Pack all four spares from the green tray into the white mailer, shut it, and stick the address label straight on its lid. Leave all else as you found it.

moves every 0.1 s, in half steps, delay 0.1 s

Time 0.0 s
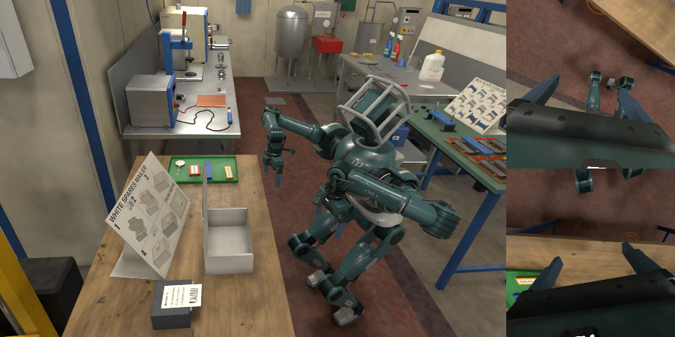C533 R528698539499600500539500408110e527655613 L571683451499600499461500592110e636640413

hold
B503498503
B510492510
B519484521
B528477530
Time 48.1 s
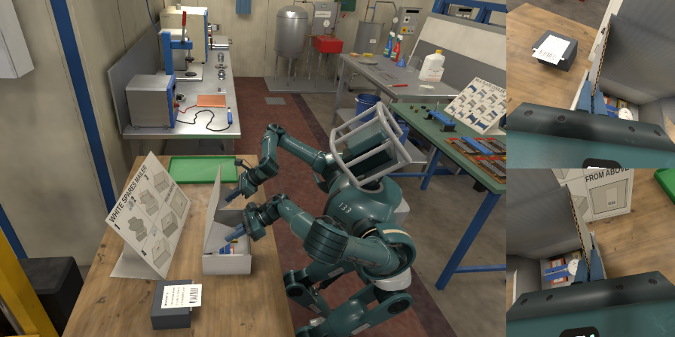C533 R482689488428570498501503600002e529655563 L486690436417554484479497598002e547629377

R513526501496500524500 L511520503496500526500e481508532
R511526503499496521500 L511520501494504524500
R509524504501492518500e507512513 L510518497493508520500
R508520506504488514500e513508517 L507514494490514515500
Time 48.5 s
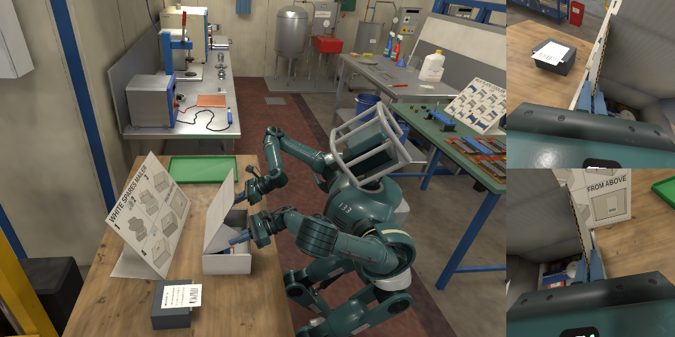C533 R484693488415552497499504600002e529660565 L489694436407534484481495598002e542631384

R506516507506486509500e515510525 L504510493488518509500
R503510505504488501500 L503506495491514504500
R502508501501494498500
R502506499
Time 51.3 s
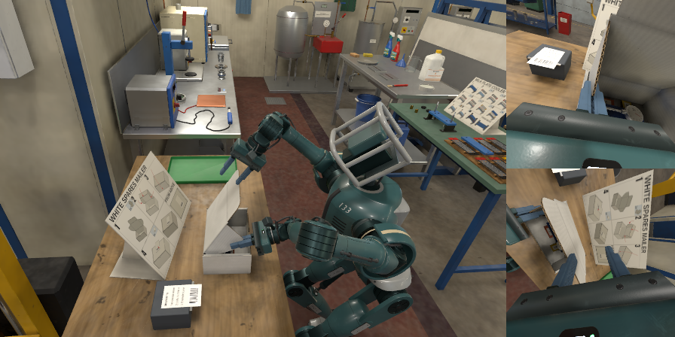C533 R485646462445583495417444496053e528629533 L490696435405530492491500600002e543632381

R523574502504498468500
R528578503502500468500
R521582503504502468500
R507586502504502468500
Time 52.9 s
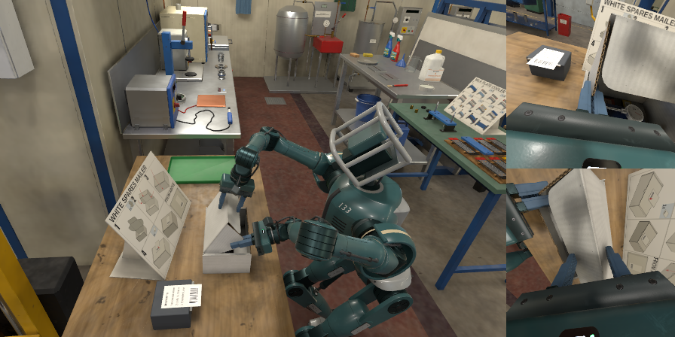C533 R485678462475597498404474491055e520645533 L490695435405529492491500600002e543632382

L499500498498498499520
hold
hold
R502500499 L506498500501500498500
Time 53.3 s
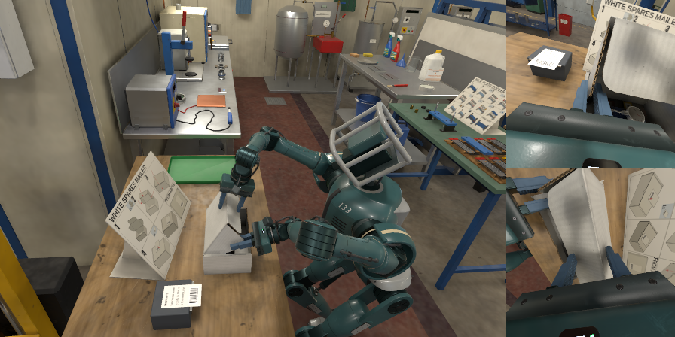C533 R486678462475597498404474491054e520645533 L490695435405529491491501600017e543631382

L532490502502500485500
L559482503504500468500e539462475
R504502501499500504500 L576478499504500453500e559454456
R511508501498500509500e506494513 L575482484502502446500e568466437
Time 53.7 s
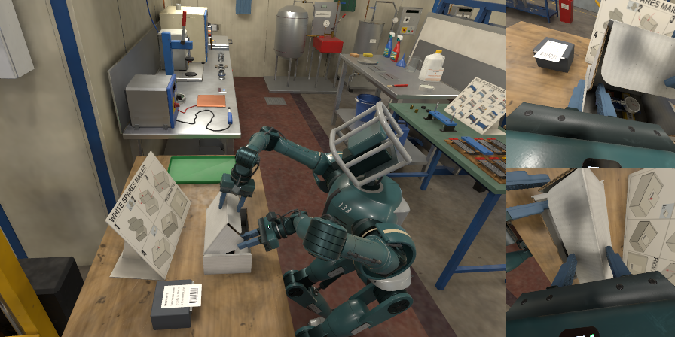C533 R486678462474597498404474491054e520645533 L498693435411544491490500600022e547628379

R515514500500500515500 L538498449488512456500e568494414
R517518502499500519500 L495514417472524474510e562518405
R519526503498500525500 L453528417454540500500
R521532503497500530500 L430530438441552520500e505560441
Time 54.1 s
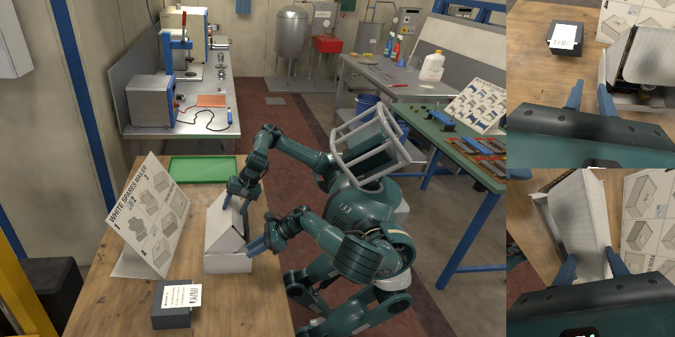C533 R489681462462593497408462492054e521644536 L503693423423564493504515599031e561625362

R522536505498500532500 L424532448433558530500e497592433
R519538503498500532500 L429534442434558532500e516612419
R516538504498500532500 L438534436434560534500e545618414
R513538503497500530500 L447532433433560534500e568614420
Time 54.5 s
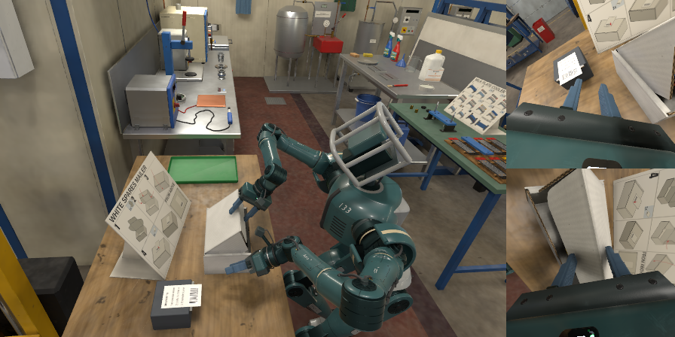C533 R494688462439579494422438493054e521645540 L487701410410543507536565567032e566649343

R511536503497500528500 L456534427433560534500e585604432
R509532504498500523500 L464534425434558532500e584582451
R503524503498500517500 L474528434445548527500e565552471
R501516502500500508504 L483520453459536519500
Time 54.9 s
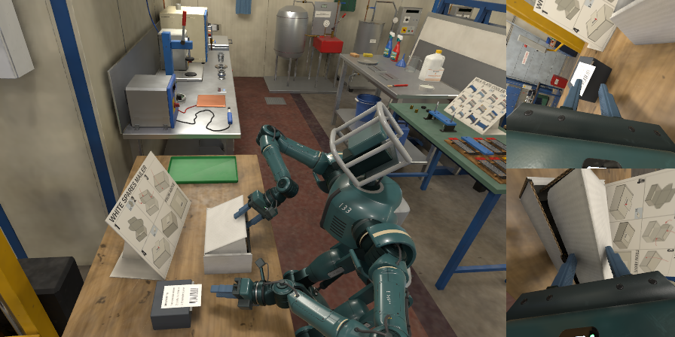C533 R496694463426567493433426494054e521646540 L479706397408530526536591521032e579663334

R505510503501500489500 L492514477478520510500
R509506502504502468500 L496506493
R511504501504502453500
R513504501505500447500 L500500500500500500500
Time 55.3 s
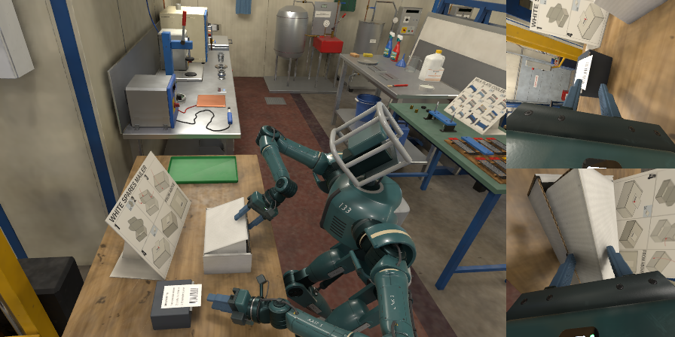C533 R497696463435576494424435493058e520647540 L478709393410528534531595503032e584667332

R513510501505500449500 L500500500
R513516501504500453500
R513524501503500464500
R511530501502500477500
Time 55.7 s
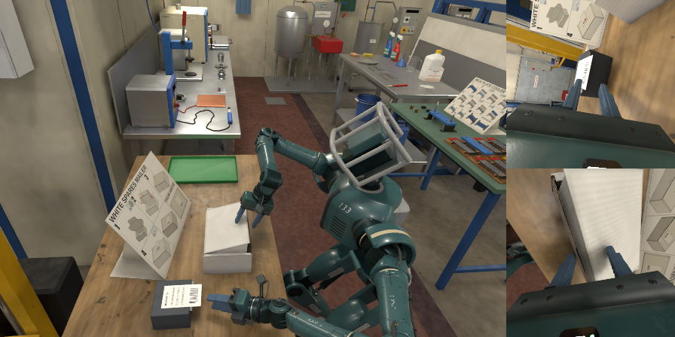C533 R500698463465594497407465492058e520650540 L478709393410528534531595503032e584667332

R506532500501500487500
R504530501500500492500
R502524499
R502518499
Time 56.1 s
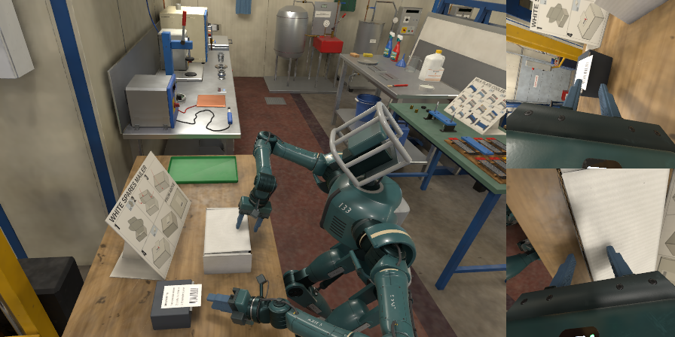C533 R501704464474597497404474491058e519654540 L478709393410528534531595503032e584667332

R500514500
R500510500
hold
hold
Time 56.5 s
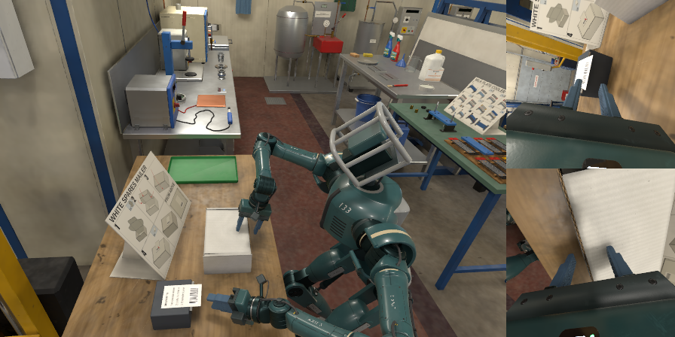C533 R501706464474597498404474491058e518655540 L478709393410528534531595503032e584667332

R502484499 L493498504
R504466501 L482498511
R506456500 L471498514
R504462501 L465500515
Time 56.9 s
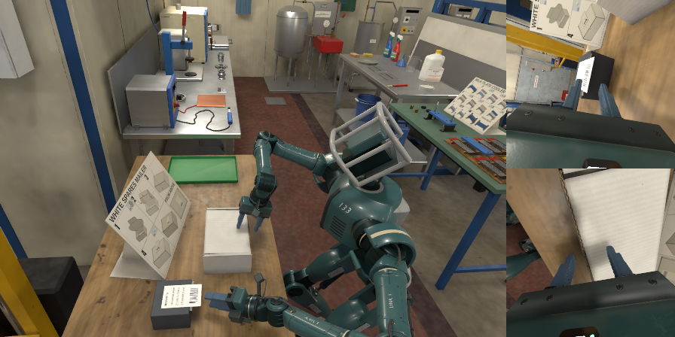C533 R502702464474597497404474491058e519654540 L475708395410528534531595503032e582667332

R502476499 L464500514
L468498513500500500468
R500498500 L477496508
L485492506
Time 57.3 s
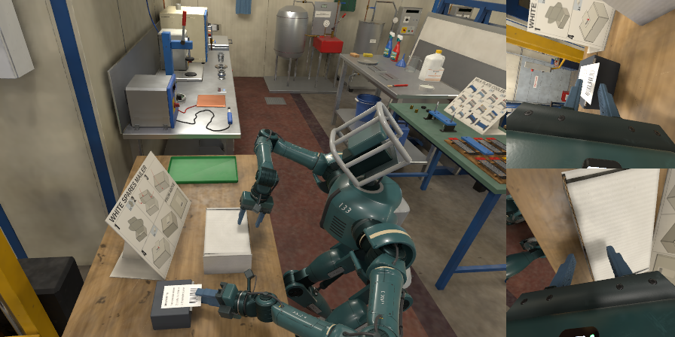C533 R503698464474597497404474491058e519651540 L468708397410528534531595503025e574666335

hold
L498498501
hold
hold
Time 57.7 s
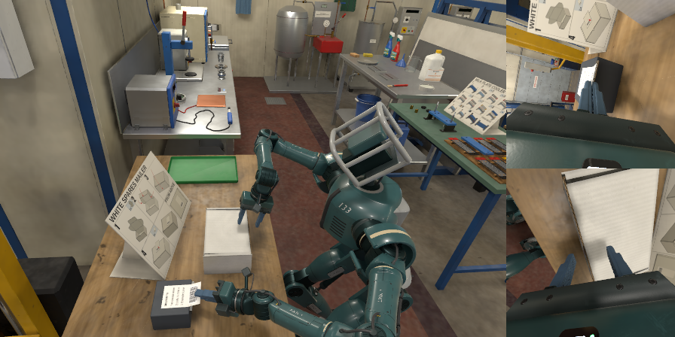C533 R503697464474597497404474491058e519651540 L467707398410528534531595503000e572665336

hold
hold
R485496514494518502464 L499486498
R468490529486540502500 L500470500
R454482543478560504500e517496547 L500448500
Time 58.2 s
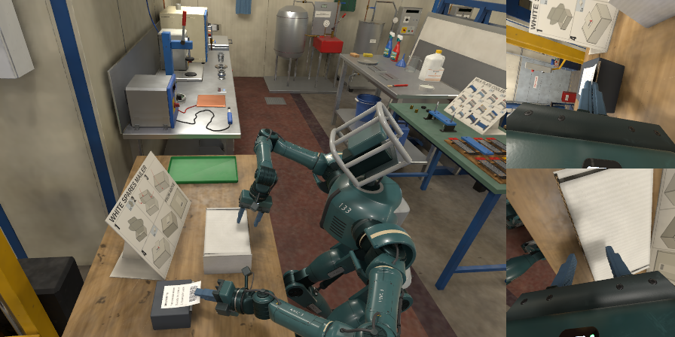C533 R500697466473596497404473501050e519651541 L467705398410528534531595503000e573664336

R445480552474572505500 L501434502
R441478557470578506500 L499432502
R439478558470578504500 L499444502
R437476558470578504500 L500468500
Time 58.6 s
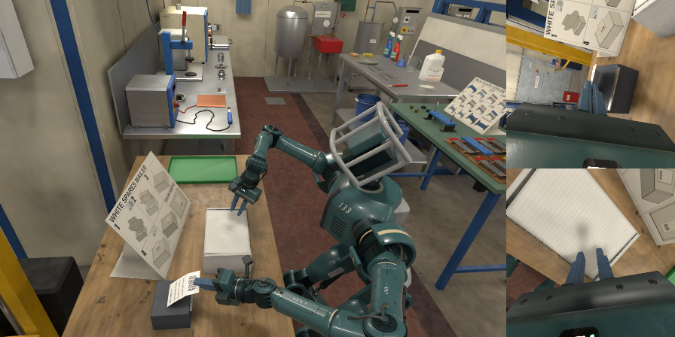C533 R489693477468594493419476554022e523651551 L467692398410528534531595503000e575655337

R439478558472580505500 L500488500
R439478558472578505500
R442478555474574505500 L500500500
R452482546478562504500
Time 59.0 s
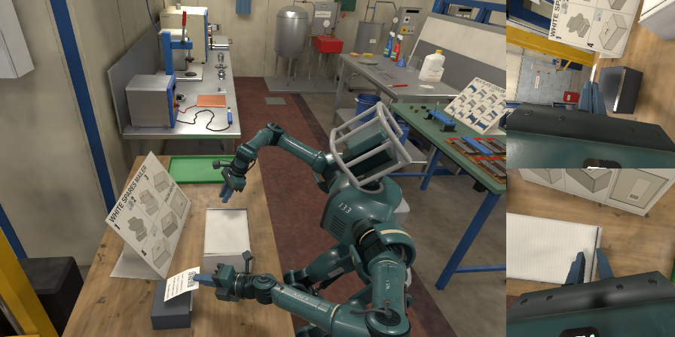C533 R474687491460592494470493595022e527653560 L467689398410528534531595503000e575652337

R466486534484544502500
R482494517490524503500
R495498505
R500500500
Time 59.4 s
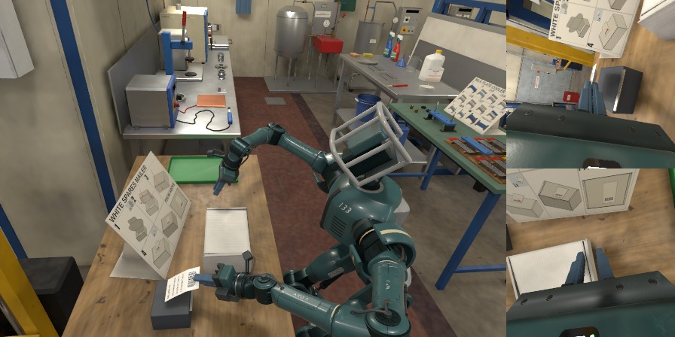C533 R470686495458591496491501600022e528653561 L467689398410528534531595503000e575652337

hold
L502500506
L511492532
L522482567e480492511
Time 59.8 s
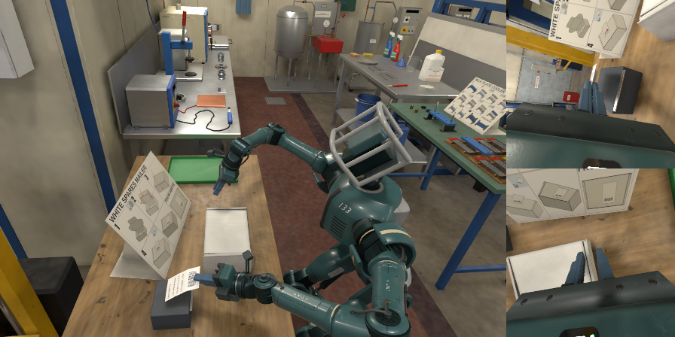C533 R470685495458591496491500600022e528653562 L467689399410528534531595503000e575652337

L532472599e468482521
L539472618502502499500e455466535
L544472629e441458551
L545478631e432458563
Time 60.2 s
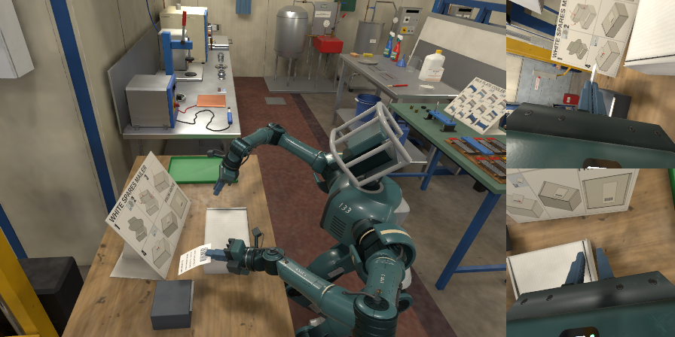C533 R470685495458591496491500600022e528654561 L475684420410528535531595503000e569648342

L545490631e425464576
L545500631e421470591
L545508631501502502500e420478604
R501500496 L544514627e424486613
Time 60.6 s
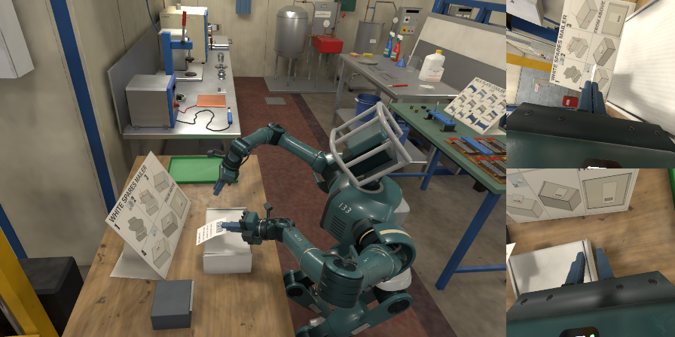C533 R470686495458591496491500600022e528653561 L486683451410528535531595503000e549639364

R500508475 L538522612e435498608
R499518449e480492462 L530530589e448510594
R499528419 L518544551e462524560
R499534401 L509552518e473536530
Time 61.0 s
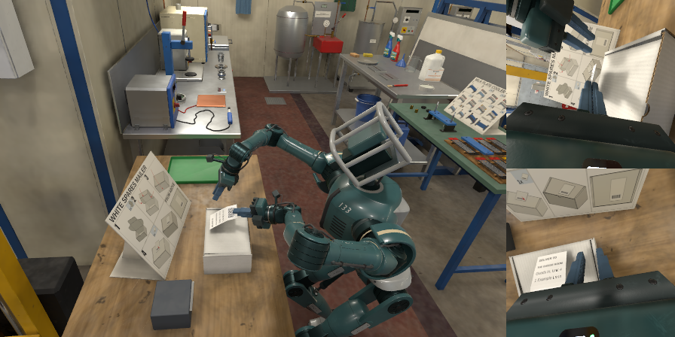C533 R470688488458591496491500600022e526653558 L492688469410527535530595503000e539639380

R498538399 L507552502e481534513
R499538411 L510544499e486528510
R500540444 L511536501e489520505
R502544475 L508532500
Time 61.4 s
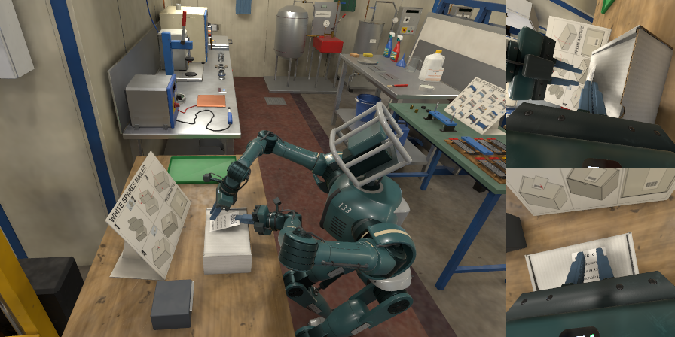C533 R469696468458591496491500600022e519653542 L494698470411527535530595503000e534646385

R501536496 L504518501
R500524500 L502506501
R500512500
hold
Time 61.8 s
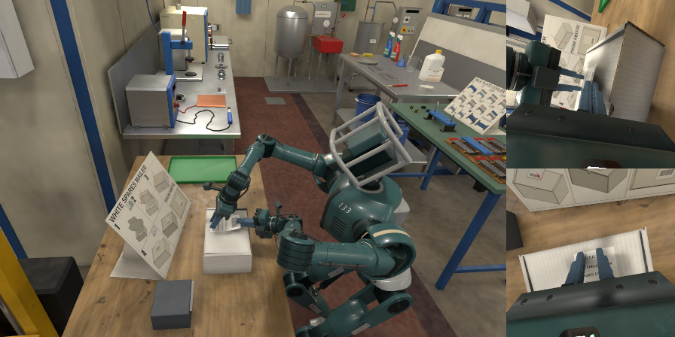C533 R469702466458591496491500600022e518657539 L495702470411527535530595503000e533648387

hold
L500494500500500500510
R500506500 L500490500500500500509
hold
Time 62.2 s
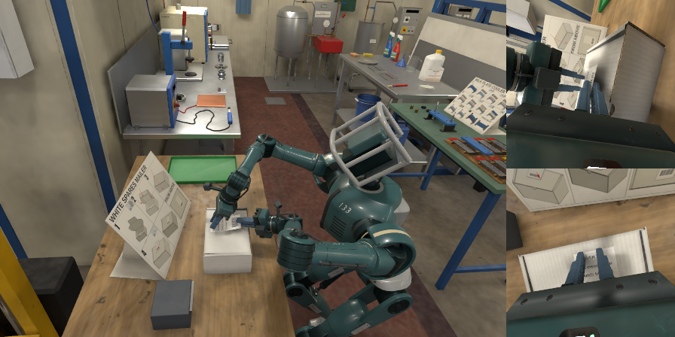C533 R469702466458590496491500600022e518657539 L495701470410527535530595503008e533648387

L504498499
L515498500
L530496503
L547498504
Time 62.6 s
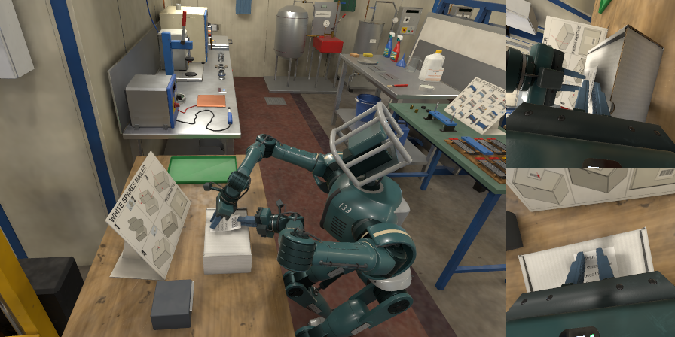C533 R469702466457590496491500600022e518657539 L497700470410527535530595503008e533648386

L556500502e495498520
L558500501e496494524
L552502503
L535518501
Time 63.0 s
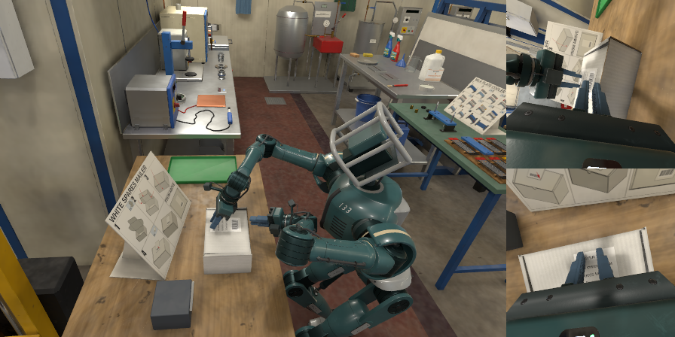C533 R469702466457590496491500600022e518657539 L509700471411527535530595503008e533647390

L515536500
L497542497
R502506501 L487538497
R519506501 L481528497
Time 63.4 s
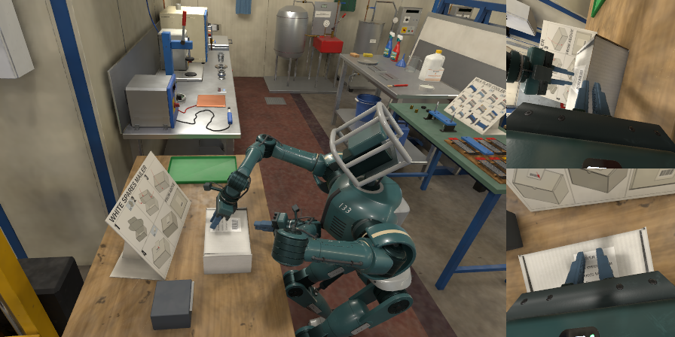C533 R469702466457590496491500600022e518657539 L511706470410527535530595503008e530652394

R538508504 L477520498e498504494
R549508506 L485510498
R551510505
R553510505501500496500
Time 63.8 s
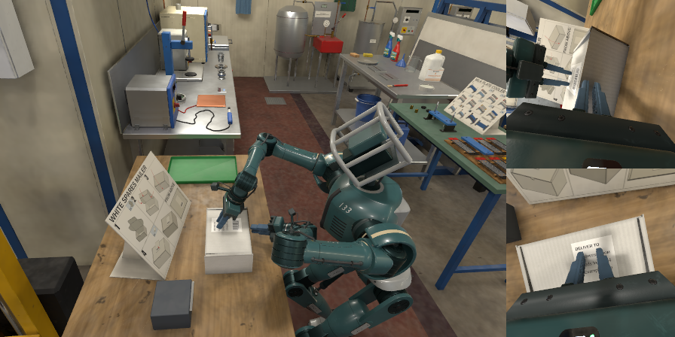C533 R477702467457590496490500600022e518657542 L508710470410527536530595503009e530654394

R553510507
R553510507
R553510507
R552510507
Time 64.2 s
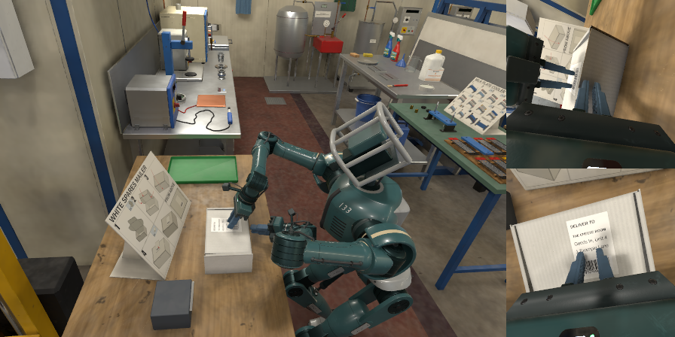C533 R488703468457590496490500600022e520656545 L508710470411527536530595503008e530654394

R547510506
R530510503 L494500500
R515508500
R506508500 L496500499
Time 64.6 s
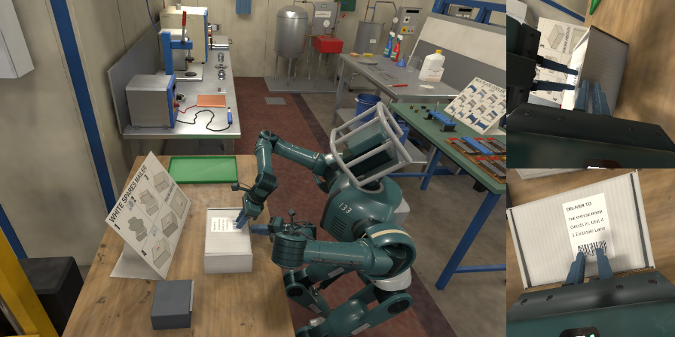C533 R493703469457590496491500600022e520656546 L508710470411527535530595503008e530654394

hold
R504504501 L499498496501500498500
R507480502 L509488481503500487500
R513454509499500498540 L520476458503500472540
R526436537500500500540e524466537 L518458433504500460540e562434382
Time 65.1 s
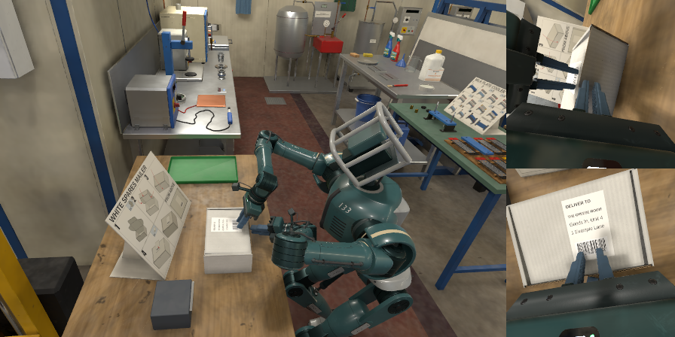C533 R495701469458591496490500600022e521654547 L509708467413533536536593504008e533650386

R539438568500500500540e538470565 L509446415504500453540e598420354
R544448581499500498537e545482577 L504444412504500451540
R544458581 L505446418504502453540
R541464578 L505450424505502455500
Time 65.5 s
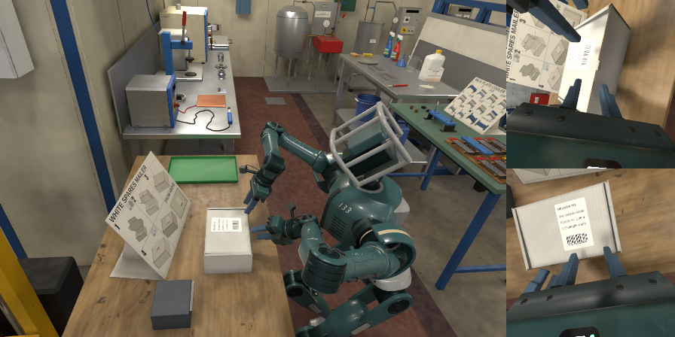C533 R503689483458591495490500600056e530649562 L511698450428559536565576506043e556636357

R538466575 L504452429506500459500
R537468571 L505454433506500459500e572518442
R531472562 L507462440503500464500
R525480547 L508472452503502470500
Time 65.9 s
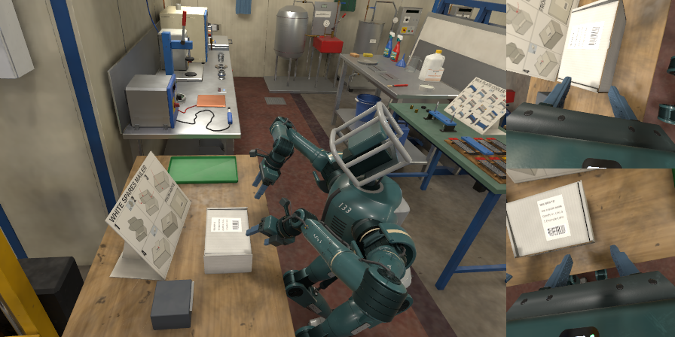C533 R510682497458591495490501600070e538650572 L512688437444574539582557509070e571635347

R513488527 L505484474502502483500
R504496509
hold
hold
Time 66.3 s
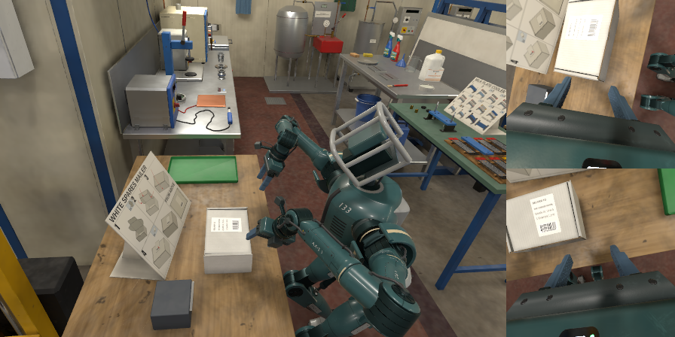C533 R513679503458591496490500600070e543651577 L512684430455580540589545509070e575639343

hold
hold
hold
hold
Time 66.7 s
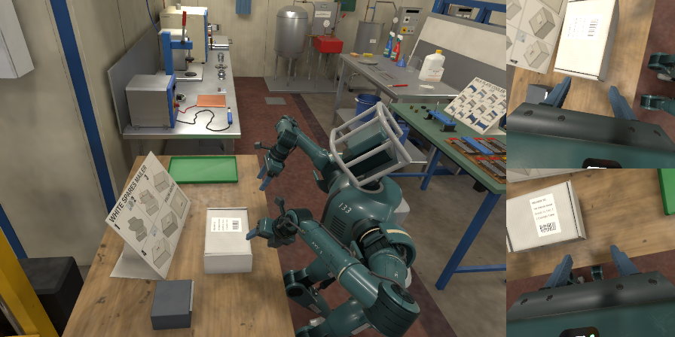C533 R513679503458591496490500600070e543651577 L512684430455580540589545509070e575639343

hold
hold
hold
hold
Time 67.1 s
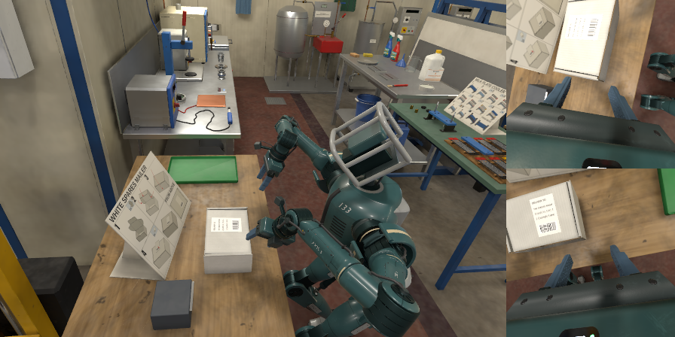C533 R513679503458591496490500600070e543651577 L512684430455580540589545509070e575639343

done
